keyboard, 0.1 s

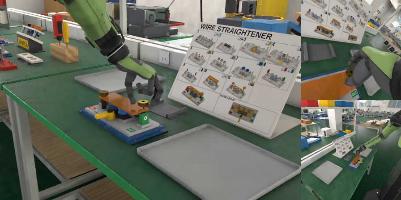R -19 335 891, 3 100 1, 100 -3 -7, 42, tips 15 18 125, 24 75 126, 7 75 125, -10 40 66. Base. Camera 423, 0 35 94, 100 -1 0

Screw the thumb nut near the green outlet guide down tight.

> a1 r1 w5 q2
